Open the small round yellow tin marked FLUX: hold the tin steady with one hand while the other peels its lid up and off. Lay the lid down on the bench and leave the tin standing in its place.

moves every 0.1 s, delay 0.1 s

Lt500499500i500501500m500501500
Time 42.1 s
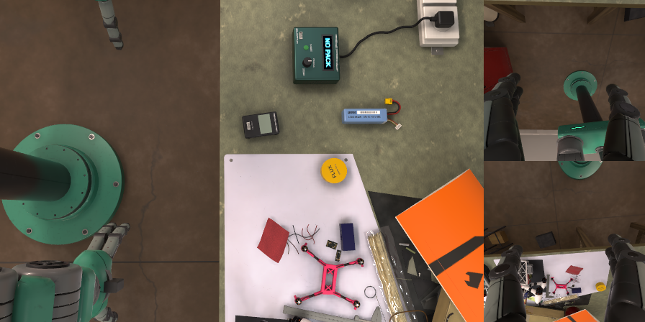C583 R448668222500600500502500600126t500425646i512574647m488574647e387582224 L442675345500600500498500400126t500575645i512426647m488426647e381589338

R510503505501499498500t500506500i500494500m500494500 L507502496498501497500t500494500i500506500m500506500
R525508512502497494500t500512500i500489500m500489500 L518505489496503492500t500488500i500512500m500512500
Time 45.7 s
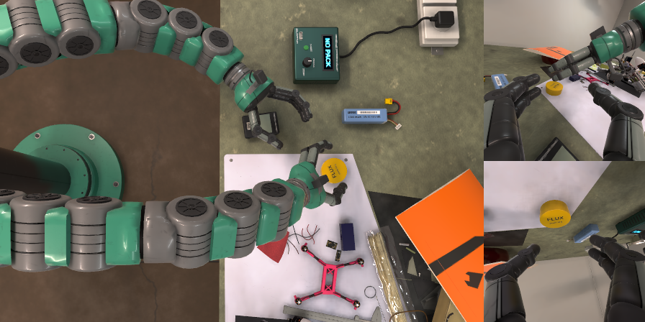C583 R551710272562568540456488589075t500453646i512546647m488546647e447646239 L527706293572505431432484428074t500546646i512455647m488455647e420675334

R510527499t500502500i500498500m500498500 L508509492e510503498
R509526500t500507500i500495500m500495500 L508509492
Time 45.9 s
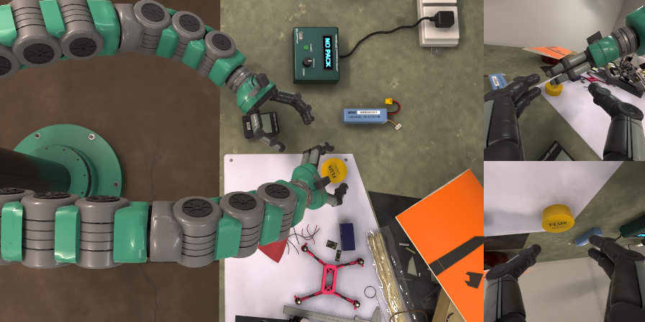C583 R553715271562568540456488589070t500457646i512544647m488544647e448649240 L529708291572505431432484428074t500546646i512455647m488455647e422676334

R506523501t500499500i500499500m500499500 L508508493
R505517501 L507507493
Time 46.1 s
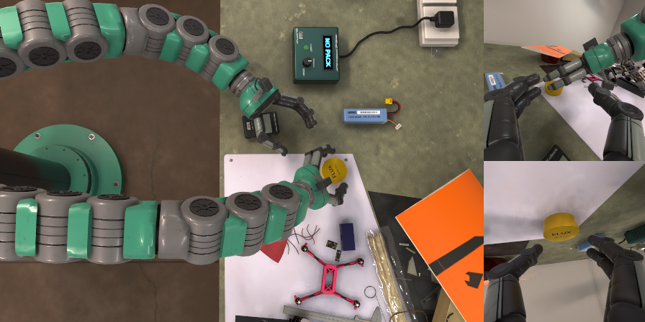C583 R554721271561568540456488589066t500459646i512542647m488542647e450655241 L531710289572505431432484428074t500546646i512455647m488455647e424677333

R503512501i500501500m500501500 L506505495
R502508500 L504504497
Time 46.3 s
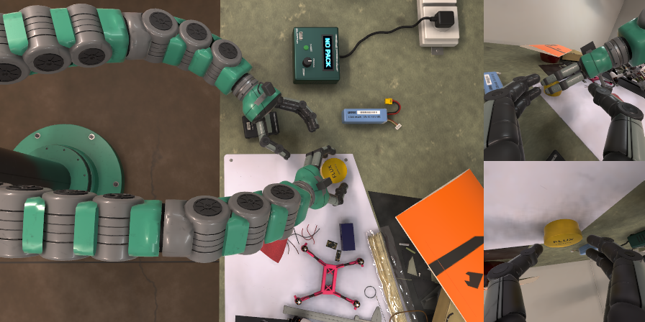C583 R555724272561568540456488589067t500457646i512542647m488542647e451658241 L532711288572505431432484428074t500546646i512455647m488455647e425679331

R501504500
hold
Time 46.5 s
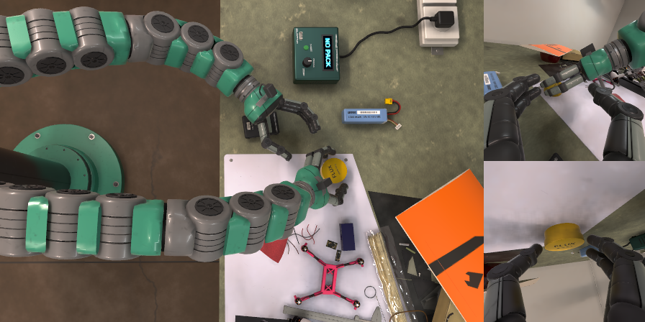C583 R555725271562568540456488589068t500457646i512542647m488542647e452659241 L533711287572505431432484428074t500546646i512455647m488455647e426680330

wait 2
Rt500505500i500495500m500495500
Rt500511500i500489500m500489500
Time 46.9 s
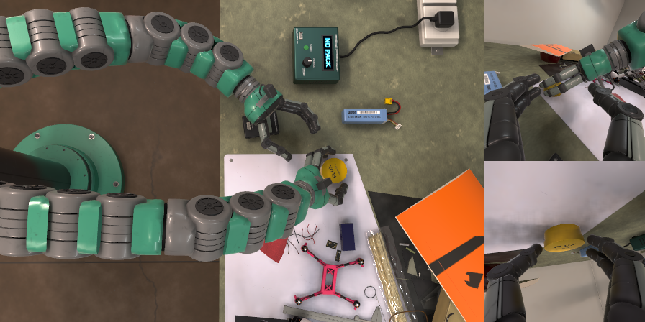C583 R555725272562568540456488589068t500457646i512542647m488542647e452660241 L533711287572505431432484428074t500546646i512455647m488455647e426680330

Rt500512500i500488500m500488500
Rt500501500i500499500m500499500
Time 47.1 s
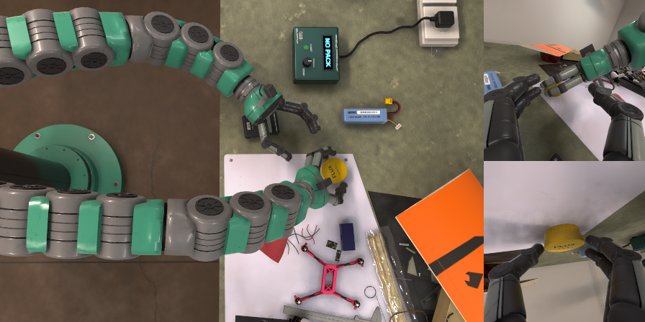C583 R555725272562568540456488589060t500461646i512538647m488538647e452660241 L533711287572505431432484428074t500546646i512455647m488455647e426680330

Rt500511497i500491498m500494498
Rt500523493i500481495m500486496
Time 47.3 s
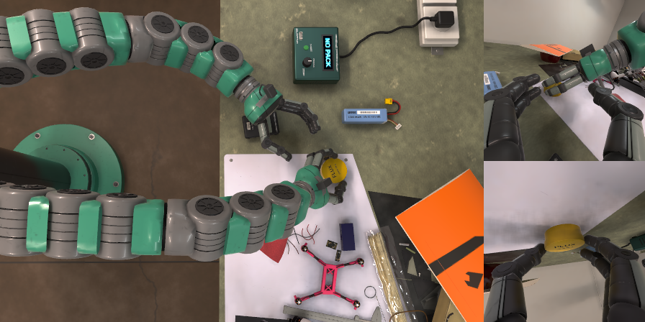C583 R555725272562568540456488589054t500464646i512537647m488533647e452660241 L533711287572505431432484428074t500546646i512455647m488455647e426680330

Rt500532489i500473493m500478494
Rt500528491i500471493m500484496
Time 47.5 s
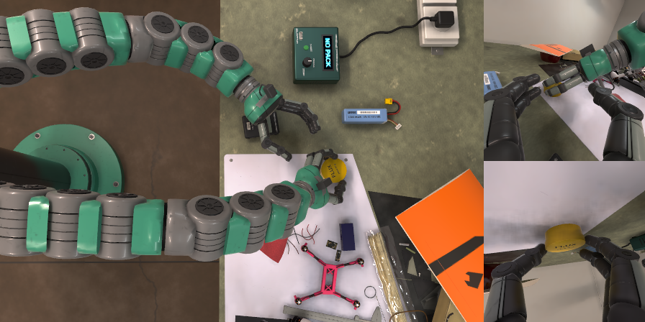C583 R555725272562568540456488589049t500467645i512538647m488528645e452660241 L533711287572505431432484428074t500546646i512455647m488455647e426680330

R499495500t500528490i500463490m500487496
R499486500t500526491i500460489m500493498
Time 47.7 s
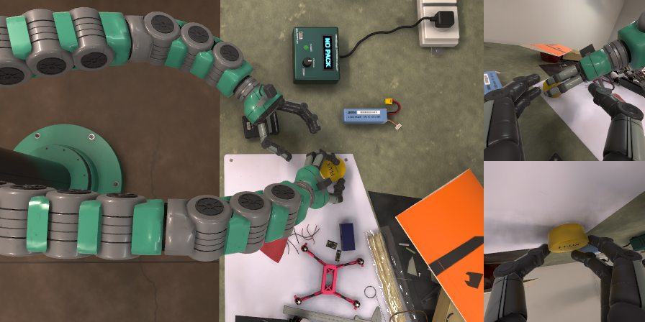C583 R555725272562568540456488589040t500472644i512542647m488515642e452660241 L533711287572505431432484428074t500546646i512455647m488455647e426680330

R497476500t500524492m500496500
R494470500t500523492i500466492m500500501
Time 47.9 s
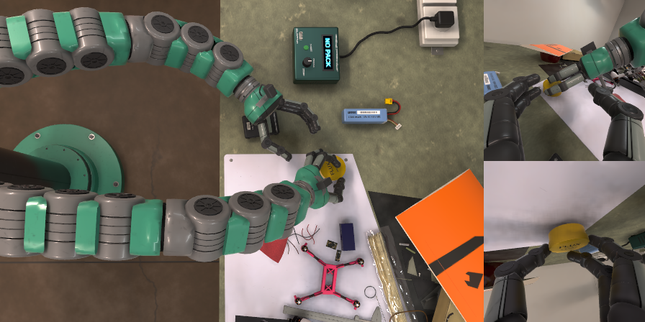C583 R555723272562568540456488589037t500472644i512542647m488510640e451658241 L533711287572505431432484428074t500546646i512455647m488455647e426680330

R491466500t500521493i500467493m500503501
R488465501t500519495i500469494m500504502
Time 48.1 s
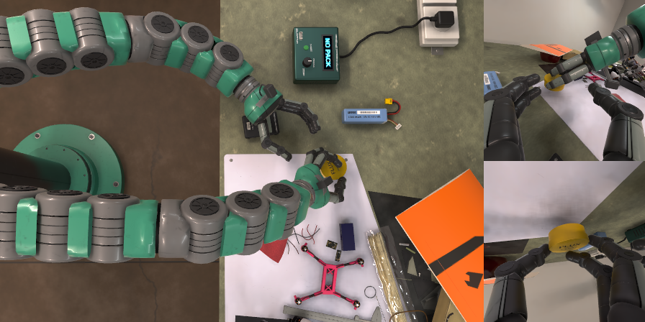C583 R554717272562568539456488589036t500472644i512542647m488509641e450653241 L533711287572505431432484428074t500546646i512455647m488455647e426680330

R488472501500500501500t500517495i500470494m500504501
R491479501i500466492m500503501
